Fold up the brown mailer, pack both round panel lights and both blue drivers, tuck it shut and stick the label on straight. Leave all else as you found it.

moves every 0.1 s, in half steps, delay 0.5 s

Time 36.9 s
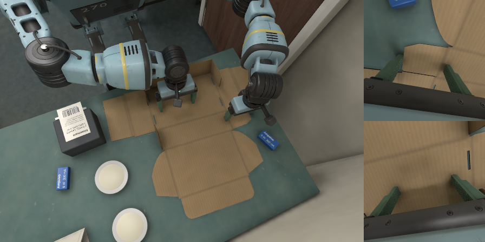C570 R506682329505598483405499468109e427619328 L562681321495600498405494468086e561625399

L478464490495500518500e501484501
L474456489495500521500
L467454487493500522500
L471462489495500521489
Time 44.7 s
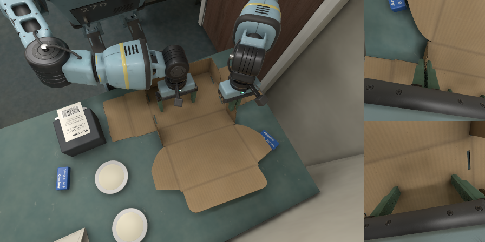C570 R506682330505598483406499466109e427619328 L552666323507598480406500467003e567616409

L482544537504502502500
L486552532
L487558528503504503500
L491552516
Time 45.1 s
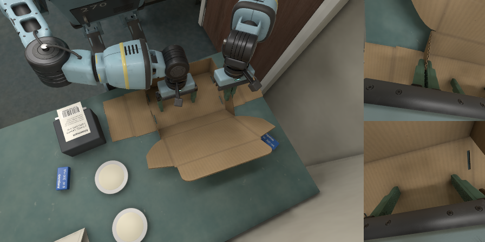C570 R506682330505598483406499466109e427619328 L549668334508597477406500467003e571618418

L495544507
L496538498
L497538494
L499536493
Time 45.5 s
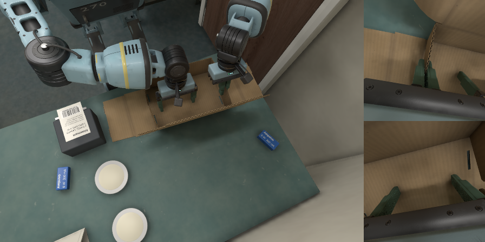C570 R506682330506598483406499466109e427619328 L547674340509596475406500467003e574620423

L499540493
L499542493
R499536496
hold
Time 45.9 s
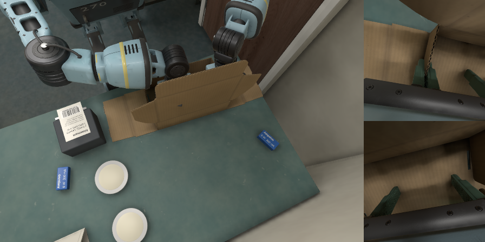C570 R506682330506598483406500466109e427619328 L546678341509597476406500467003e574621424

hold
L528520504
L559514515
L581510521
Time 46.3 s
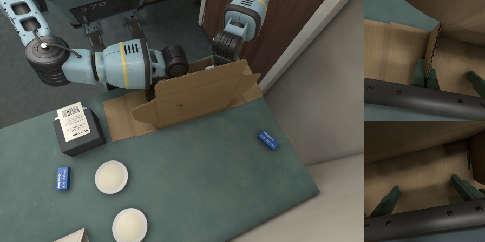C570 R506682330506598483406500467109e427619328 L546681341509597476405500468003e574623424

R499536496 L585504523503492497505
R510534499503504497503 L566504516502488493505
R521532503503504495500 L544504507499488490505
R528530507505504493500 L525504501499488493505
R535528509506502489500 L518504500500490494505
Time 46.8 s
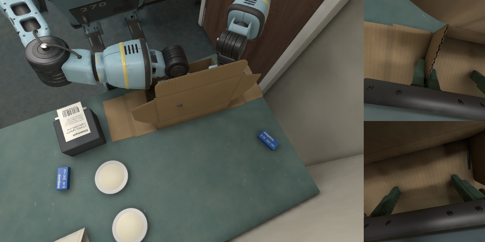C570 R506682330506598483406500467107e427619329 L552681343503597476404497473008e575623429

R539526513 L513504499500494497500
R544524517506500486500
R547522517507500483500 L506506497501498499505
R544522517507500483500 L503506497501500499505
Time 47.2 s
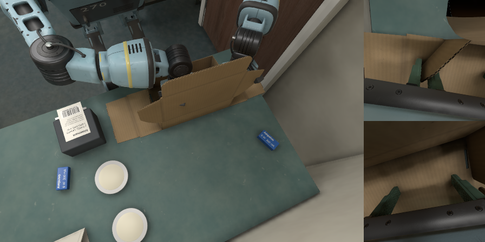C570 R510682331506598483405500468110e431620331 L559681346505597477404498470013e576623433

R538522512507500483500 L501504499500500500505
R529522509 L501504499500500500505
R519524507 L501504499500500500505
hold
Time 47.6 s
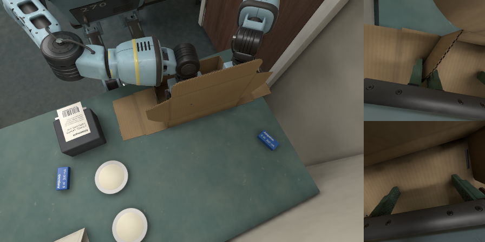C570 R516682332507598484405502468110e436621335 L561680346507597477405499468009e576623433

R503502497500500500500 L503502497500500500505
L503502497500500500490
hold
R509500513502498493500
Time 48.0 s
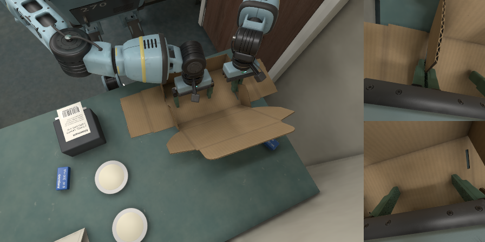C570 R521681334510598485405505468110e439621338 L561681346508597477405500468001e576623433

hold
L503502500
hold
hold
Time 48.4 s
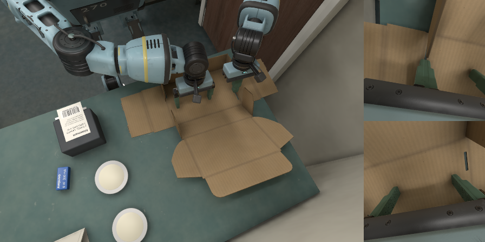C570 R520682332506598484405501470110e439621338 L561681346508597477405500468000e576623433

R501514501 L506474497503498500500
R501526501 L513448494504496502526
R501526501 L517442477
R501502499500500500500 L501504499500500500525
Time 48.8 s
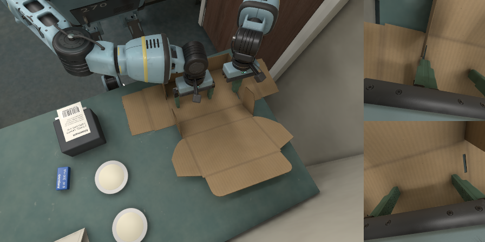C570 R521681334509598484405503469110e439621338 L561681346508597477405500468000e576623433

hold
hold
R513498515499496493500 L500498500
L500498500
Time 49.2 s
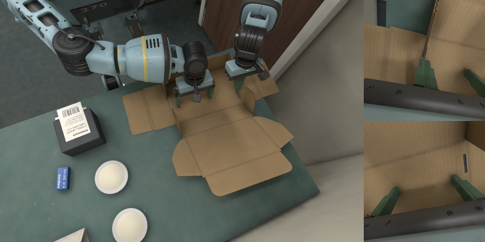C570 R521681333508598484405503470110e439621338 L562675345508597478406500467013e576621432

R500500500500500500500
L500500500
hold
R503500500500500500480
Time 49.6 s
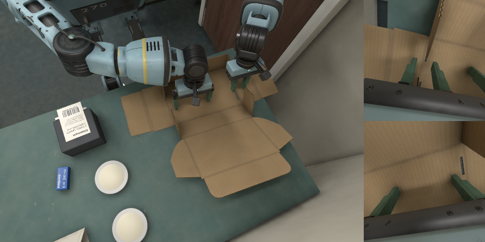C570 R520682332506599484404501471110e439621338 L562676345508597478406500467031e576621432

R503492500 L503490489501500501500
R503480506500498500472e500506500 L510474475503500500500
R500500500500500500500 L500500500500500500500
hold
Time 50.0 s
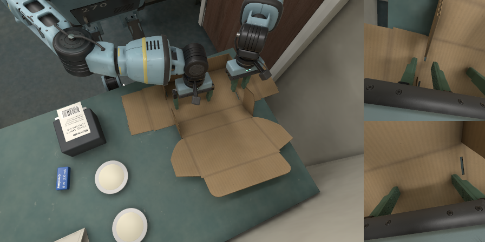C570 R520682332506599484404501471110e439621338 L562675345508597478406500467031e576621432

hold
hold
hold
R481488506500500500495 L506486486501500501500
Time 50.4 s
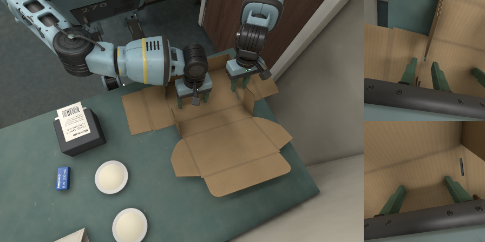C570 R520681331506599484404501471076e439621338 L562675345508597478406500467031e576621432

R465478512 L513470472503500500500
R471484518497496500500 L513464464503500500500
R487500525496492501500 L513470461504500502500
R498516518 L518478460
R500524506 L516484458503500500500
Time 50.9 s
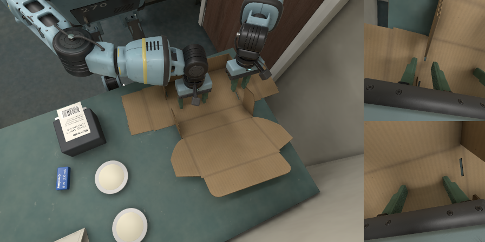C570 R519681332506599484404501471071e438621337 L563674344507597478406500467031e576621431

R500530500 L512490462503500500500
R499528499 L509494471
R500526500
L503502495
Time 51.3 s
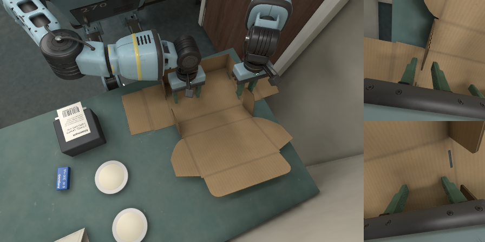C570 R515680336506598482405500468071e435619334 L566667336506598481406500467031e573619422

hold
hold
hold
hold
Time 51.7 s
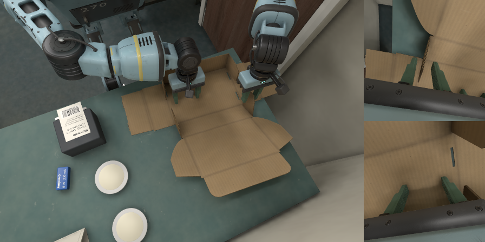C570 R515682336506598481405500468071e435620334 L568666330506598482406500467031e571618416

hold
L501500499
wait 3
L503502497501500501496
hold
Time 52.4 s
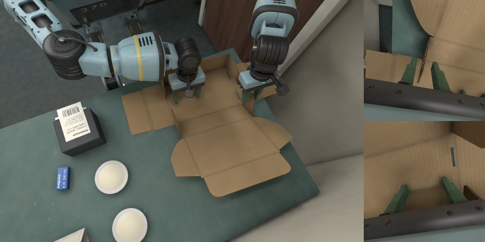C570 R515682336506598481405500468071e435620334 L568665330506598482406500467031e571618416

L501502499500500500496
hold
L501502499500500500496
hold
L500502497500500500496
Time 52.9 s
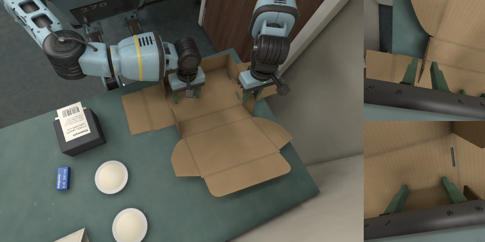C570 R515682336506598481405500468071e435620334 L568665330506598482406500467027e571618416

hold
L501502499500500500496
hold
L503502497501500501497
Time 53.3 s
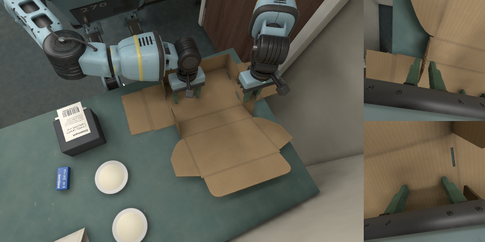C570 R515682336506598481405500468071e435620334 L568665330506598482406500467019e571618416

hold
L501502499501500499497
hold
L503502500500500500500
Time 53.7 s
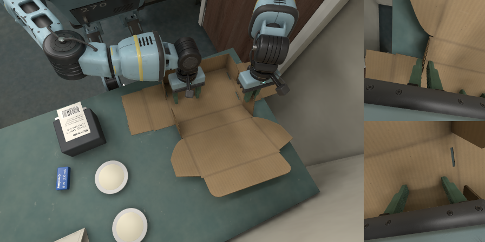C570 R515682336506598481405500468071e435620334 L568665330506598482406500467007e571618416

hold
L500502508
L493502525500500500500
R499526499 L488506540499500499500
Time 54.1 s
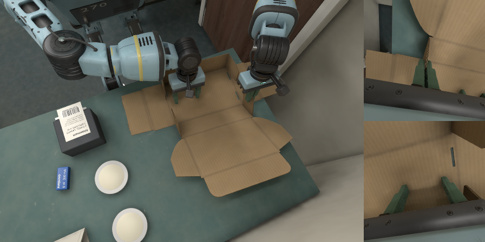C570 R515682336506598481405500468071e435620335 L568665330506598483406500467002e571618416

L485512543
L485520543503502500500
L485526540503502500500
L487534539501502501500e509502535
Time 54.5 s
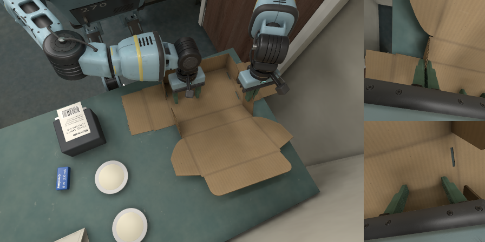C570 R515682336506598482406500467070e435620334 L567665333507598480406500467003e572618419

L487540536e508506533
L488546532504502502500
L490550525504500502500
L492550518504500502500
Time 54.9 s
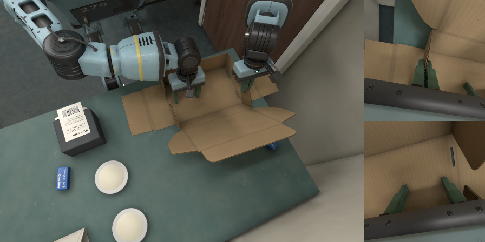C570 R515682336506598482406500467070e435620334 L564668341508597477406500467003e575619428

L495544507
L500538500
L502536496504502502500
L502542496
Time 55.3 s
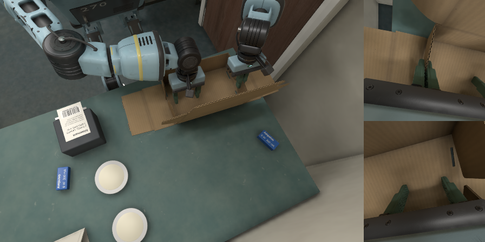C570 R515682336506598481406500467070e435620335 L562674347509597475406500467003e577621435

L502544496
L500538497
L500532497
hold
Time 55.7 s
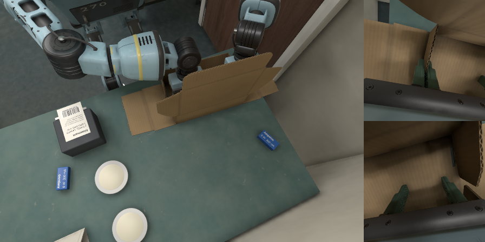C570 R515682336506598481406500467070e435620335 L562678348509597476406500467003e577623436

hold
R499482499503500500500
R499440499
R499406501507500499500
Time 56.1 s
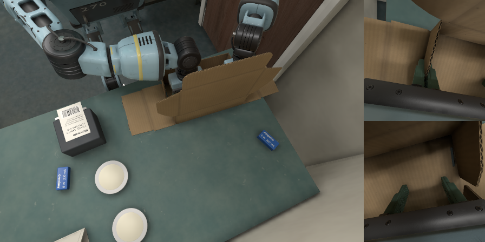C570 R515682336506598481405500467070e435620335 L562680348509597476406500467002e577624436

R494404514514500504500
R484426539514500506500
R474454567512500505500
R466480585511500503500
R463496590511500503503
